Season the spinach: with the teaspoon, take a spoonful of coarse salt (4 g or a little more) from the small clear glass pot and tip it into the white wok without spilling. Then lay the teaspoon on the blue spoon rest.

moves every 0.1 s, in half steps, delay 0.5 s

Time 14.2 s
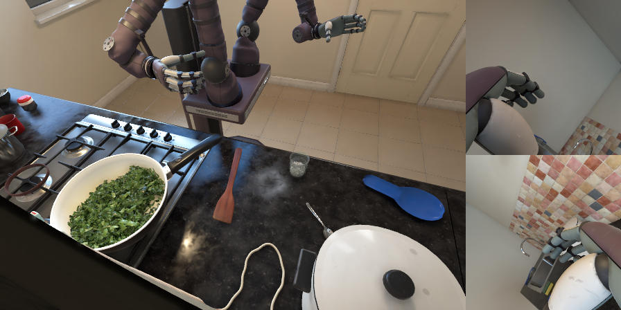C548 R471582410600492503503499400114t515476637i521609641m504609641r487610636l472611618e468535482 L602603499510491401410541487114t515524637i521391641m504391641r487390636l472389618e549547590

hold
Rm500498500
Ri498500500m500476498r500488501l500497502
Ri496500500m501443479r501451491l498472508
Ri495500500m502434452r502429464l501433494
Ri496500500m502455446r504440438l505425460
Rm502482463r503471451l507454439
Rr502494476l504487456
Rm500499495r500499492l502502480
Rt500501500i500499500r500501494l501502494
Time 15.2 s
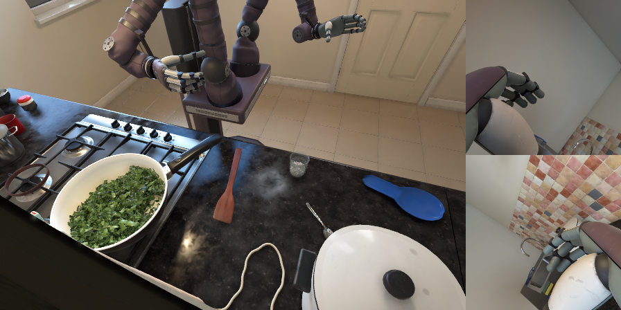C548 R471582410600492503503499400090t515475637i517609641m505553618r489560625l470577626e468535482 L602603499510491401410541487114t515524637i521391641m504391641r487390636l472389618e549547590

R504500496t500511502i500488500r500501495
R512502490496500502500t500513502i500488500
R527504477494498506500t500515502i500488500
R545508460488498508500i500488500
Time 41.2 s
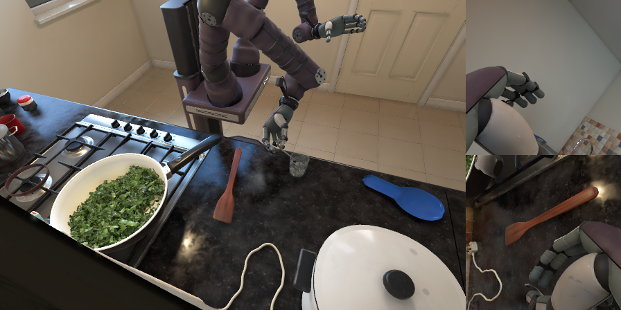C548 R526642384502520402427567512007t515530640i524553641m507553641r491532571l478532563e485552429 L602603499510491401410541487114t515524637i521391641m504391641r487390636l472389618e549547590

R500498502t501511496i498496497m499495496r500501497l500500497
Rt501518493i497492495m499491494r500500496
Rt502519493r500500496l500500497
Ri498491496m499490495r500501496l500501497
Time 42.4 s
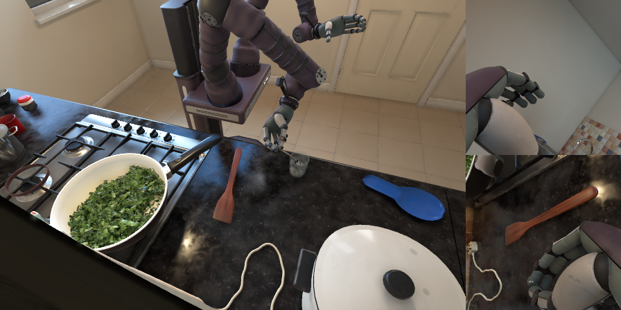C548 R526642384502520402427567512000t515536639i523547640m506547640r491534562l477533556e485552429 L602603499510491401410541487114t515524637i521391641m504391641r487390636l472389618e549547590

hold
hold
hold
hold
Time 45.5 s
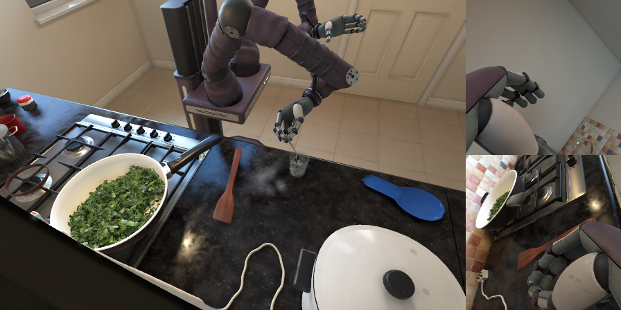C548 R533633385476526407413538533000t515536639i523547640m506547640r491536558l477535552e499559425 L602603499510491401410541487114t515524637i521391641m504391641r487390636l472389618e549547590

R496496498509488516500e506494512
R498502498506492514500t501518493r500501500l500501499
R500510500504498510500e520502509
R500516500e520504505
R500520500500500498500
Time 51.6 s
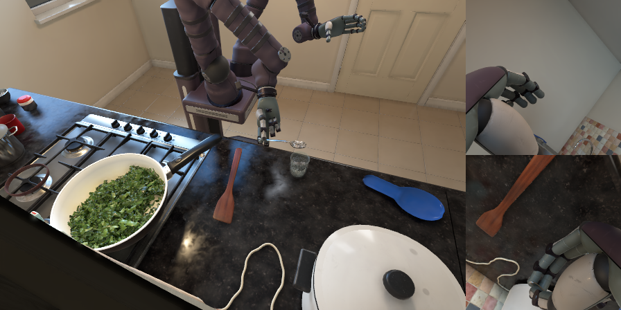C548 R512627380492499400507600498000t514536639i523547640m506548640r491536558l477536552e458539459 L602603499509491401410541487114t515524637i521391641m504391641r487390636l472389618e549547590

R391454470500518498500
R385464476500518500500
R383472480500518500500
R381480486500518500500
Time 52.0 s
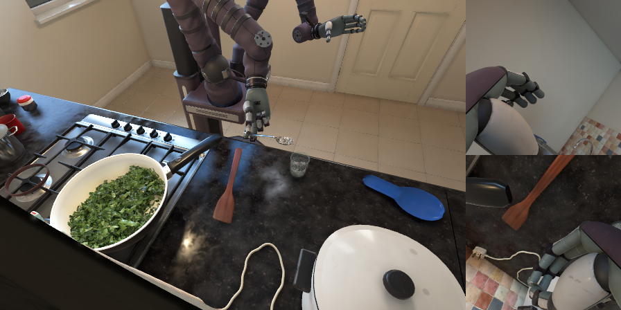C548 R499615373484500401509600498000t514536639i523547640m506548640r491536558l477536552e449539472 L602603499509491401410541487114t515524637i521391641m504391641r487390636l472389618e549547590

R380486490502518500500t503518494m500489494
R380492494502518500500
R378496498500516500500
R378500500500516500500
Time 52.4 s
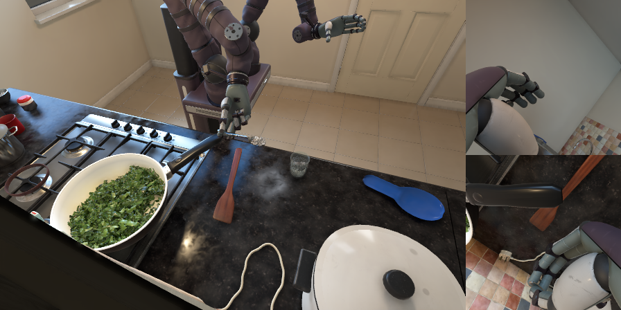C548 R481608368475500403509600498000t514536639i523547640m506548640r491536558l477536552e443540481 L602603499509491401410541487114t515524637i521391641m504391641r487390636l472389618e549547590

R378504504500516500500
R380510506502516500500
R380514508502516502500
R380516510502516502500
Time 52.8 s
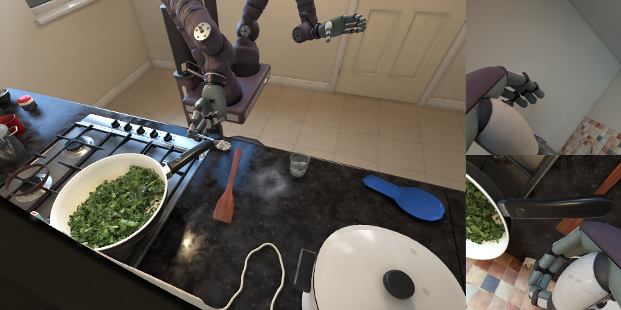C548 R461607367466501406509600498000t515536639i523547640m508547640r491536558l477536552e440542488 L602603499509491401410541487114t515524637i521391641m504391641r487390636l472389618e549547590

R380520512502516502500
R380522514502514502500
R382524516502514502500
R382526516502514502500
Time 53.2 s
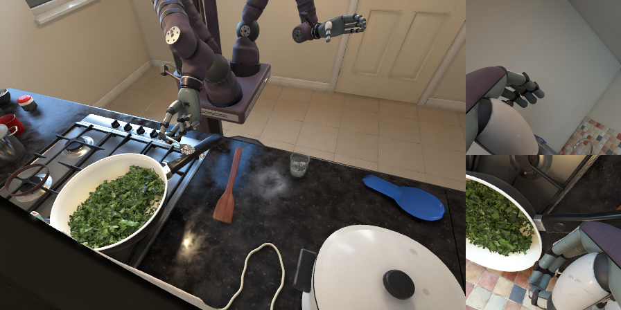C548 R442608367458501409508600498000t515536639i523547640m508547640r491536558l477536552e438544493 L602603499510491401410541487114t515524637i521391641m504391641r487390636l472389618e549547590

R385528518502514502500
R391528518502512502500
R399528517502510500500
R412524515502508500500
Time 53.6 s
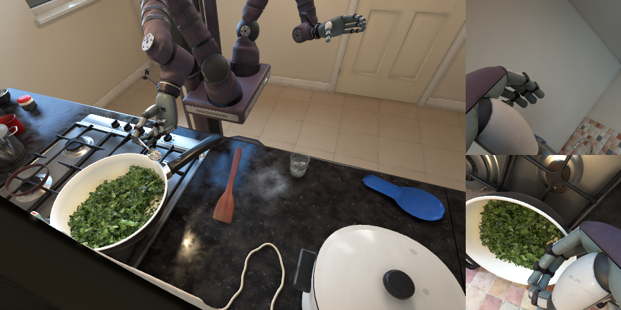C548 R422612369451502413507600498000t515536639i523547640m508547640r491536558l477536552e437544495 L602603499510491401410541487114t515524637i521391641m504391641r487390636l472389618e549547590

R428520512500508500500
R450514510500506502500
R466510507
hold
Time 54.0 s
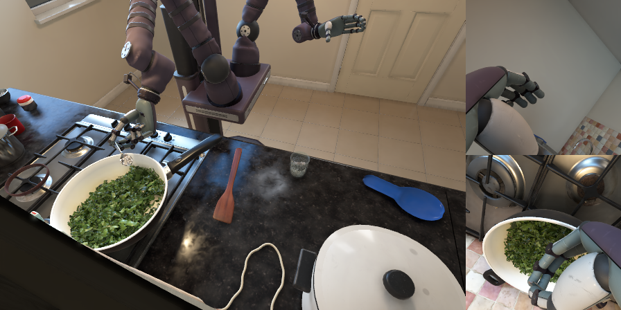C548 R404616372445502416506600499000t515536639i523547640m508547640r491536558l477536552e436544494 L602603499510491401410541487114t515524637i521391641m504391641r487390636l472389618e549547590

hold
hold
hold
Ri499494497
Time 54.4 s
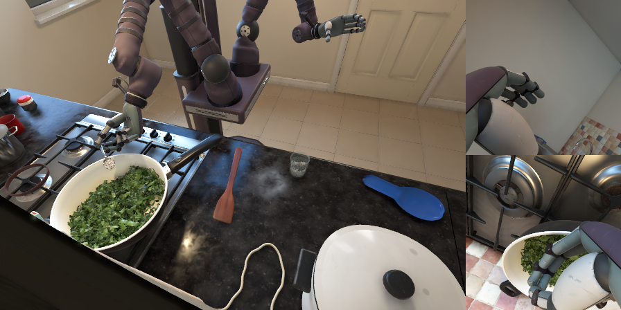C548 R394619373443502418505600499000t515536639i523547640m508547640r491536558l477536552e436544492 L602603499510491401410541487114t515524637i521391641m504391641r487390636l472389618e549547590

hold
hold
hold
hold
R502498498504500502500
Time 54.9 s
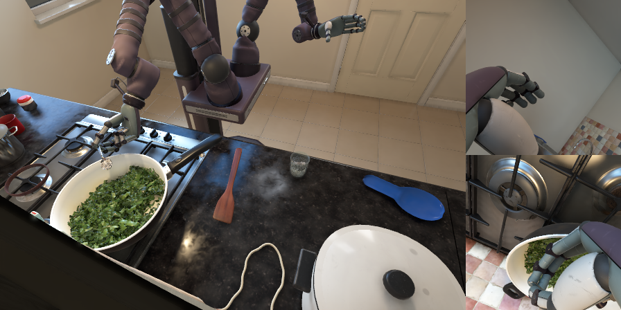C548 R393619374442502418505600499000t515536639i523547640m508547640r491536558l477536552e436544492 L602603499510491401410541487114t515524637i521391641m504391641r487390636l472389618e549547590

R504496498510500506500
R506494494518500511500
R508492490527500519500
R510490486533500525500
R511490484537500527500
R513492484541500529500
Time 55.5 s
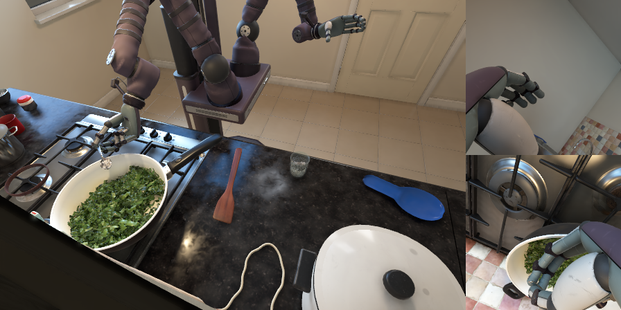C548 R393619373442503418504600500000t516536639i524547640m508547640r491536558l477536552e436544492 L602603499510491401410541487114t515524637i521391641m504391641r487390636l472389618e549547590

R513496484541500529500
R515498481541500529500
R515498479541500529500
R517494477539500529500
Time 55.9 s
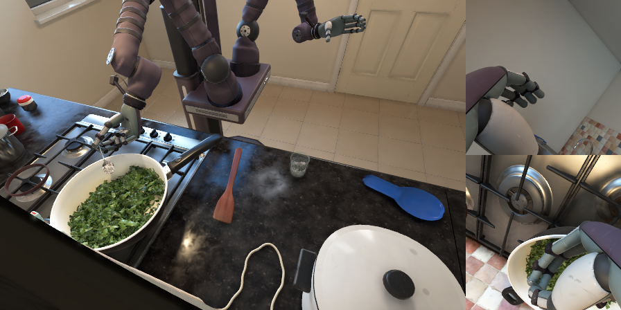C548 R395619372442508419494599515000t516536639i524547640m508547640r491536558l477536552e438543486 L602603499510491401410541487114t515524637i521391641m504391641r487390636l472389618e549547590

R517492475539500531500
R519486473539500531500
R521484471541500531500
R523482469541500529500
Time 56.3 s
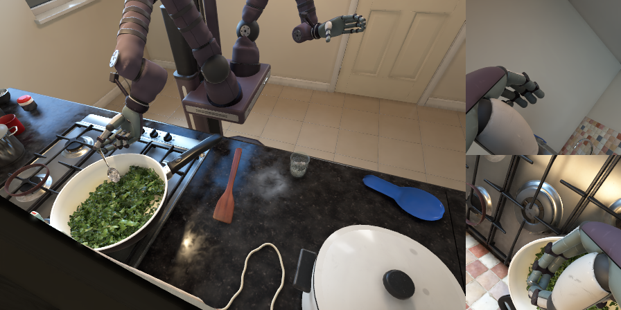C548 R397619369440517422479591536000t516536639i524547640m508547640r491536558l477536552e443541476 L602603499510491401410541487114t515524637i521391641m504391641r487390636l472389618e549547590

R525482467541500529500
R527480463539500529500
R529482461539500531500
R531482461539500531500t502518493m498488493
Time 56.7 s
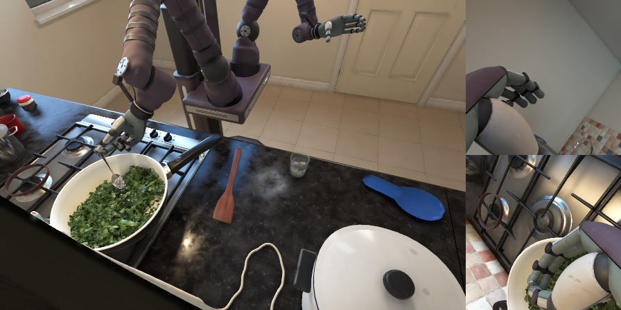C548 R399618365437524426465576555000t516536639i524547640m508547640r491536558l477536552e448540465 L602603499510491401410541487114t515524637i521391641m504391641r487390636l472389618e549547590

R531486461539500531500
R529488461539500529500
R527490461537500527500
R523492469529500521500
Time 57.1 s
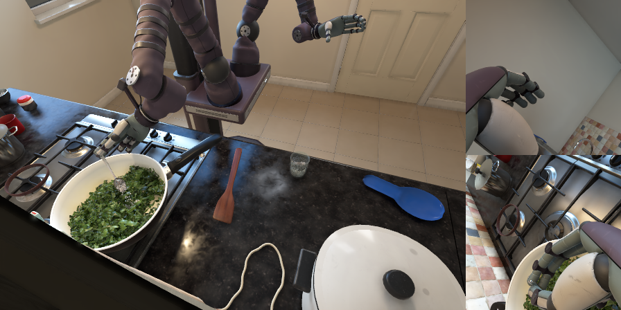C548 R403615360433529432454555570000t516536639i524547640m508547640r491536558l477536552e455541453 L602603499510491401410541487114t515524637i521391641m504391641r487390636l472389618e549547590

R517494477521500515500
hold
hold
R500498500502500502500
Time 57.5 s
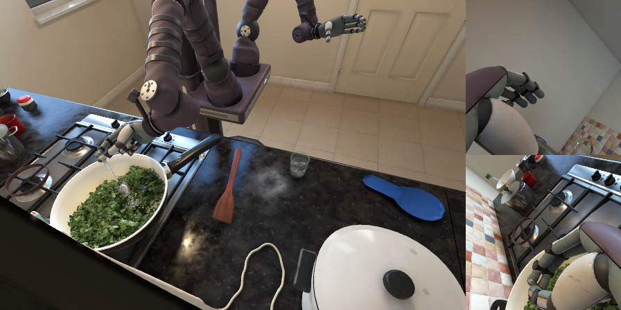C548 R408613354428532439447530579000t516536639i524548640m508547640r491536558l477536552e463545441 L602603498510491401410541487114t515524637i521391641m504391641r487390636l472389618e549547590

hold
hold
hold
hold
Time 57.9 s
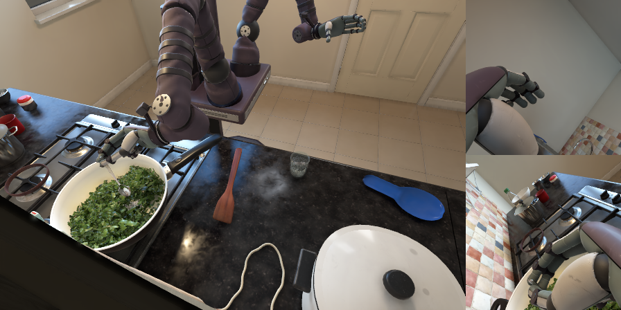C548 R410613350425533443445517582000t516536639i524548640m508547640r491536558l477536552e467547436 L602603498510491401410541487114t515524637i521391641m504391641r487390636l472389618e549547590

R498498504
hold
R496496506
hold
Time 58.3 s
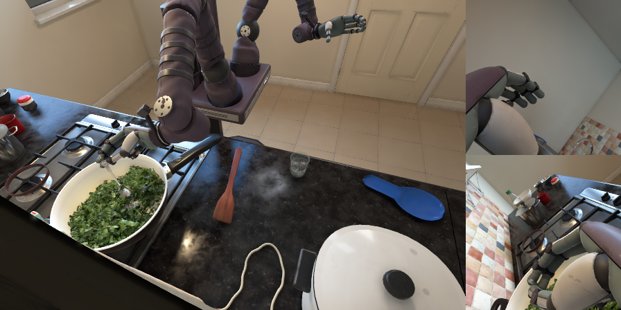C548 R410613350425533443445516582000t516536639i524548640m508547640r491536558l477536552e467547436 L602603498510491401410541487114t515524637i521391641m504391641r487390636l472389618e549547590

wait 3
R506488502m497490494
R514476502500498496500
R536454501500494492500
R558438502500490486500m500491495
R588430501501486480500t501514495i497491496m501493497
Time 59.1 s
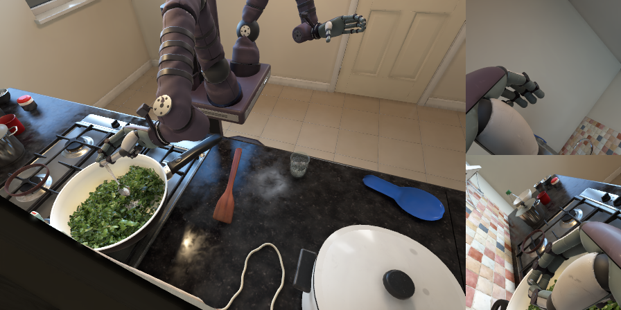C548 R410612350425533443445516582000t516536639i524548640m508547640r491536558l477536552e466547436 L602603498510491401410541487114t515524637i521391641m504391641r487390636l472389618e549547590

R614432500501482474500t500511496
R632442500501480470500
R642456497501478468500t501511496i497489496
R646470497501478466500
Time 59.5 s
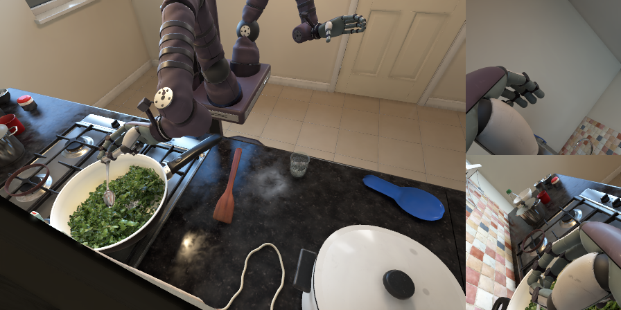C548 R415607350427536441443518580000t517542637i524548640m505541636r491536558l477536552e464545440 L602603498510491401410541487114t515524637i521391641m504391641r487390636l472389618e549547590

R648480495501476466500
R650490495503476466500t500512496m500498500
R650498493503476466500i496489495
R650506491503476468500t500509497i497490496m500499500r500501499l499500499
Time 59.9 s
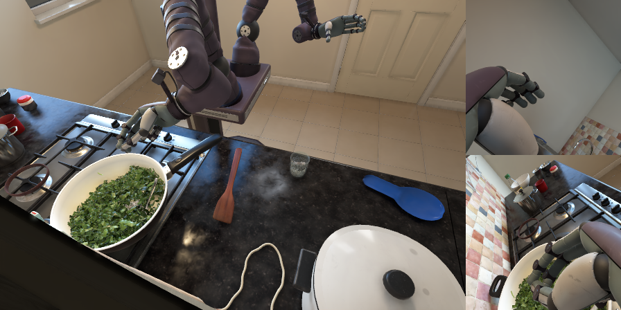C548 R435598350440546435439526574000t516543637i524548641m506539636r491536558l477536552e461542447 L602603499510491401410541487114t515524637i521391641m504391641r487390636l472389618e549547590

R648512491501476468500t499501499i499494498m500503502r500501497l499501498
R646516489501478468500t498496501i500497499m500506503r500500499l499500500
R648520489501478466500r500498503l501498503
R646524489501478466500t498498500r500497506l501497505
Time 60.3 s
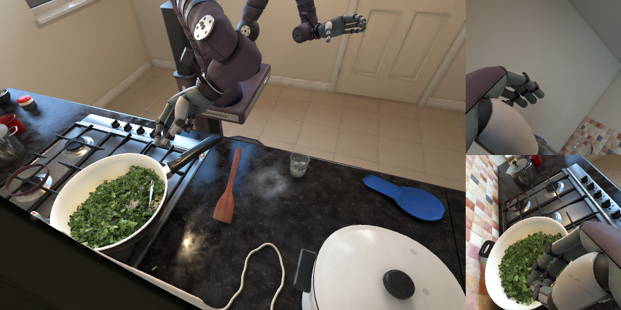C548 R460597348459557429436537567000t516543638i524548641m506539637r491536558l477536552e461542448 L602603499510491401410541487114t515524637i521391641m504391641r487390636l472389618e549547590

R646530489501478468500l501498504
R644532487501478468500t499498500m500505503r500499503l500499503
R644536487501478470500r500500502
R644538487501478470500
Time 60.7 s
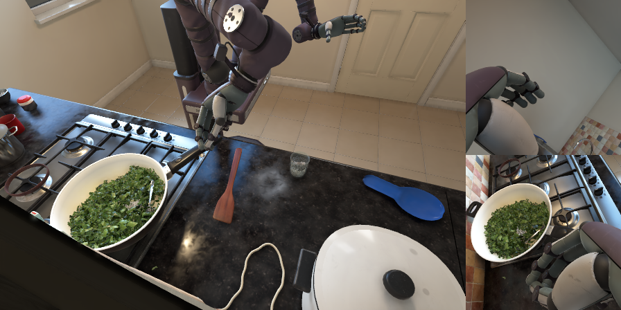C548 R485600346478563425435548559000t516541638i525548642m505540637r491536557l477536551e466543445 L602603499510491401410541487114t515524637i521391641m504391641r487390636l472389618e549547590

R644540487501478470500t499498500
R642544485501478470500m500505503
R640546485501480470500t499498500
R640550483501480470500t499498500
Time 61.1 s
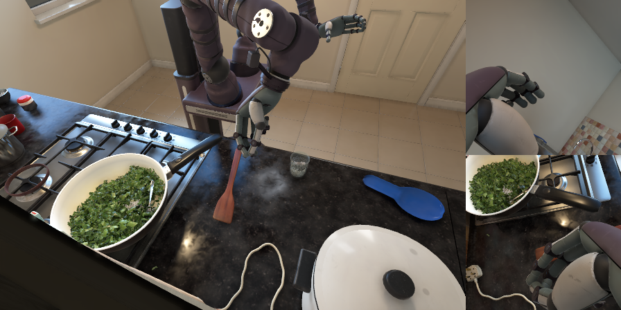C548 R509605344498566425438558552000t517541638i525548642m505540638r491534562l477533556e472544441 L602604499510491401410541487114t515524637i521391641m504391641r487390636l472389618e549547590

R640550485501480470500t499498500m499505503
R638554485501480472500t499498500
R638556485501480472500
R638560483501480472500m500502500e550550450
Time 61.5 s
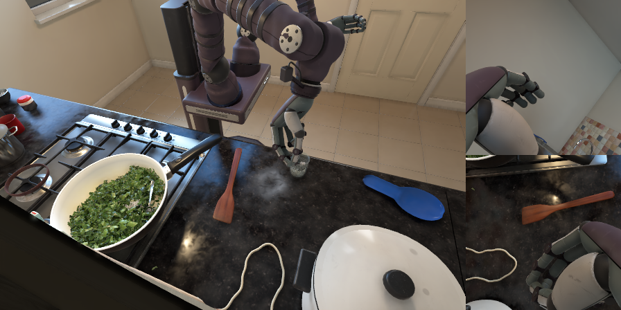C548 R533612341517565426442567546000t517540637i525548641m505540638r491534563l477533556e480547436 L602603499510491401410541487114t515524637i521391641m504391641r487390636l472389618e549547590

R636562483499482474500e542562439
R636566483499482474500e534576427
R634570484499482474500i499498499e531590421
R630574484501482474500m501499500e533600423
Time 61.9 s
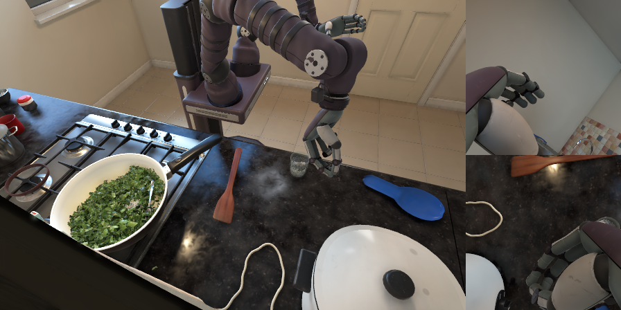C548 R557621339534562429449575541000t516538637i525546641m504545641r491534563l477533556e489553430 L602603499510491401410541487114t515524637i521391641m504391641r487390636l472389618e549547590

R626580484501484474500t501501500e540606429
R620588486501484476500e544610438
R610594486499486478500m500499499
R586596489499490482500
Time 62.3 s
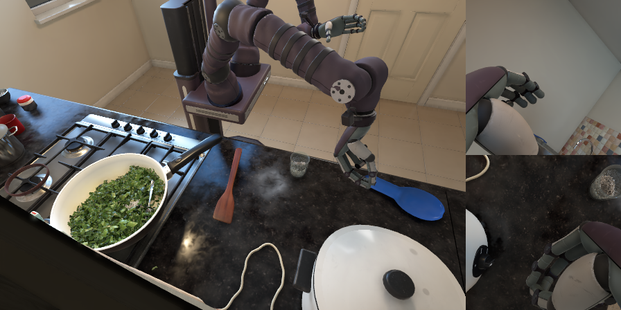C548 R580631337549557434456582537000t515538637i524546641m504546640r491534563l477533556e496564419 L602603499510491401410541487114t515524637i521391641m504391641r487390636l472389618e549547590

R560588494500492486500t501502500m500499499
R534572497i499498499
R516554499m500498500
R506534500
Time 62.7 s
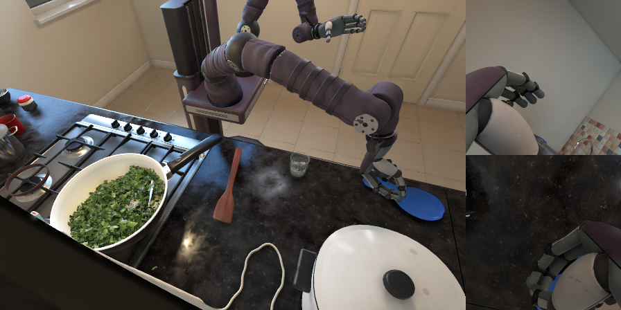C548 R601644335562550439463586534000t516537638i524546641m505545640r491534563l477533556e504581409 L602603498510491401410541487114t515524637i521391641m504391641r487390636l472389618e549547590

R500520502m501498499
hold
R498502502
hold
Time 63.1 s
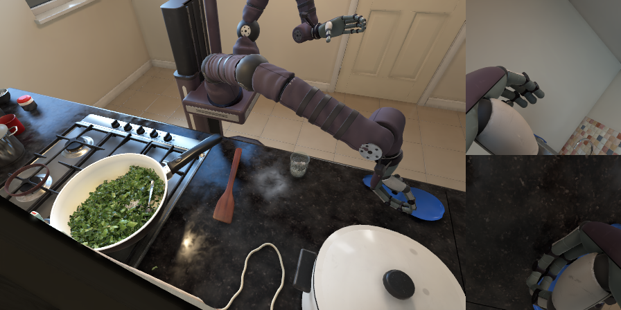C548 R609657334566547442467588533000t516538638i524546641m505545640r491534563l477533556e508590406 L602604498510491401410541487114t515524637i521391641m504391641r487390636l472389618e549547590

hold
hold
hold
hold
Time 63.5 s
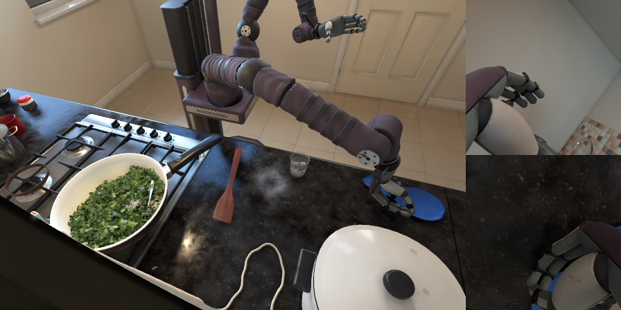C548 R610659334567546442468589533000t516537638i524546641m506545640r491534563l477533556e508592405 L602603499510491401410541487114t515524637i521391641m504391641r487390636l472389618e549547590

hold
hold
hold
hold
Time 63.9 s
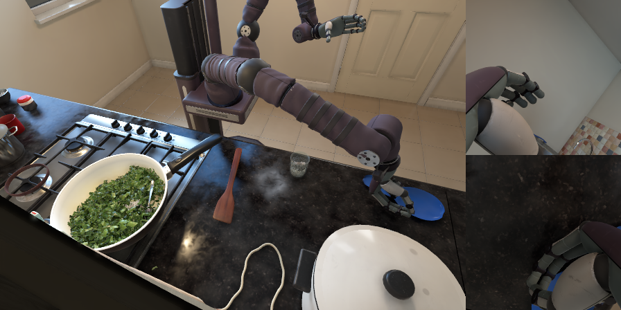C548 R610660334567546442467589533000t516537638i524546641m506545640r491534563l477533556e508592405 L602603498510491401410541487114t515524637i521391641m504391641r487390636l472389618e549547590

hold
hold
hold
hold
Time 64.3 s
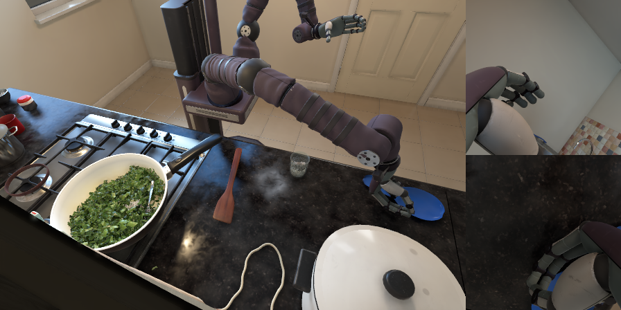C548 R610660334567546442467589533000t516537638i524546641m506545640r491534563l477533556e508592405 L602603498510491401410541487114t515524637i521391641m504391641r487390636l472389618e549547590

hold
hold
hold
hold
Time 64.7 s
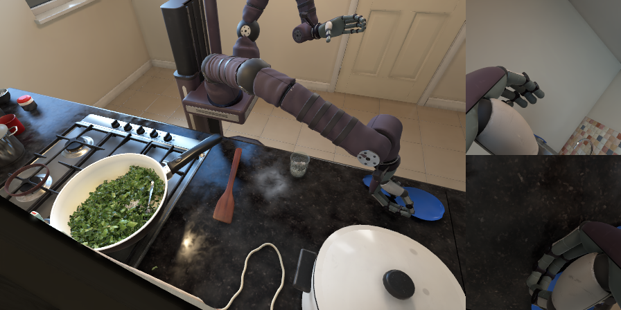C548 R610660334567546442467589533000t516537638i524546641m506545640r491534563l477533556e508592405 L602603498510491401410541487114t515524637i521391641m504391641r487390636l472389618e549547590

hold
hold
hold
hold
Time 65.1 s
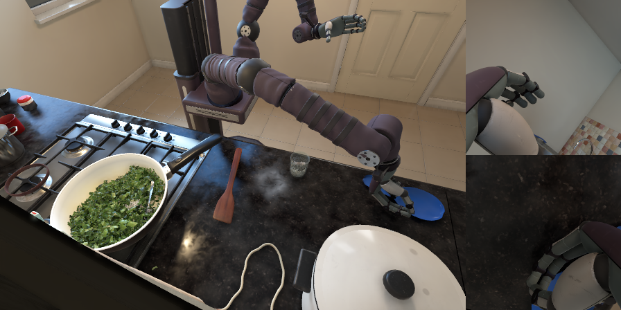C548 R610660334567546442467589533000t516537638i524546641m506545640r491534563l477533556e508592405 L602603498510491401410541487114t515524637i521391641m504391641r487390636l472389618e549547590

hold
hold
hold
hold
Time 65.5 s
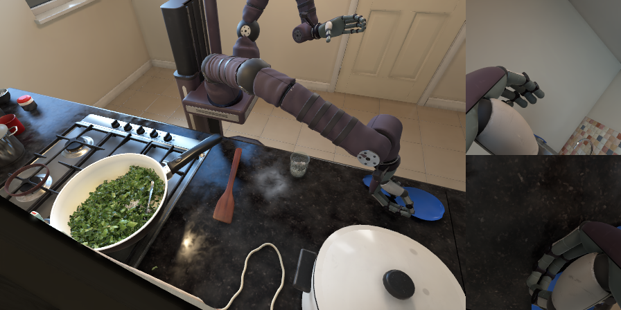C548 R610660334567546442467589533000t516537638i524546641m506545640r491534563l477533556e508592405 L602603498510491401410541487114t515524637i521391641m504391641r487390636l472389618e549547590

hold
hold
hold
hold
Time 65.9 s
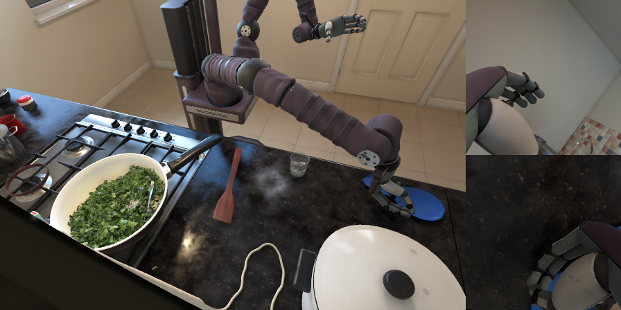C548 R610660334567546442467589533000t516537638i524546641m506545640r491534563l477533556e508592405 L602603498510491401410541487114t515524637i521391641m504391641r487390636l472389618e549547590

R496488504
R492478506
R482456511498500502500
R469438517498500506500
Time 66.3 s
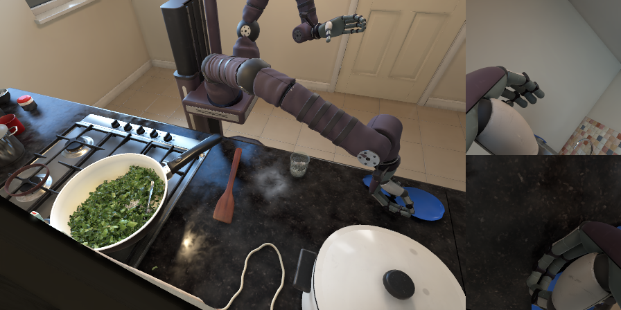C548 R610660334567546442467589533000t516537638i524546641m506545640r491534563l477533556e508592405 L602603498510491401410541487114t515524637i521391641m504391641r487390636l472389618e549547590

R449416522498498512500
R429400524497498520500
R409392525497498530500
R393394526495498538500
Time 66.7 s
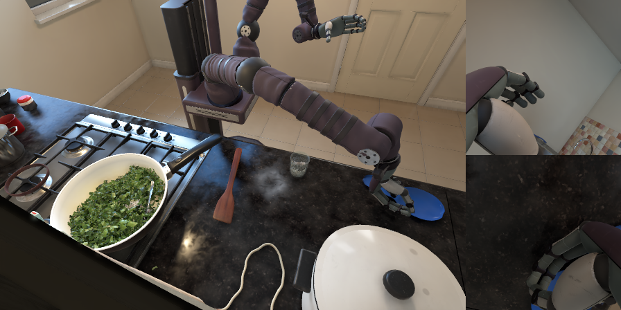C548 R609657334567546442467589533000t516537638i524546641m506545640r491534563l477533556e507590406 L602604498510491401410541487114t515524637i521391641m504391641r487390636l472389618e549547590

R383400524495496544500
R377410522494496548500
R375420520494496550500
R375428518494498550500
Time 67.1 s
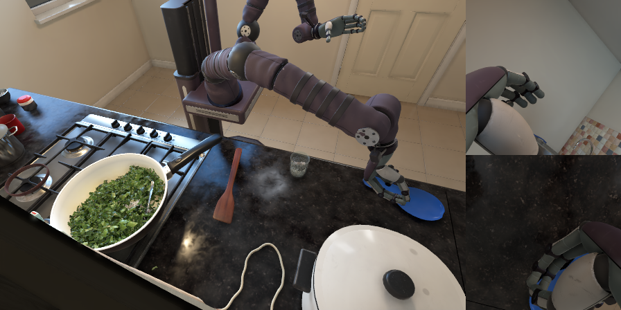C548 R599643337563551441459586531000t516537638i524546641m506545640r491534563l477533556e501578409 L602603498509491401410541488114t515524637i521391641m504391641r487390636l472389618e549547590

R376434516494498550500
R378440516494498552500
R380446514494498552500
R382450514494498552500
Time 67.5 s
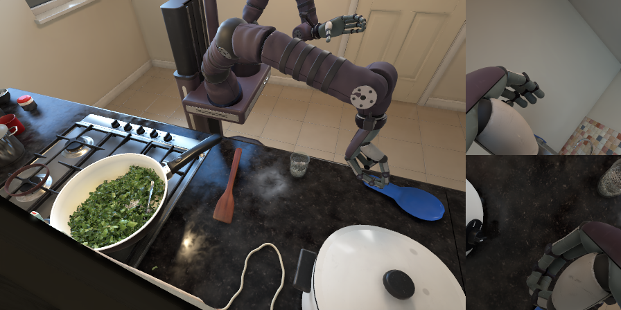C548 R580629341550563441439574527000t516537638i524546641m506545640r491534563l477533556e495566416 L602603499510491401410541487114t515524637i521391641m504391641r487390636l472389618e549547590

R382454512494498552500
R384458512494498550500
R386462510494498550500
R392466510494496548500
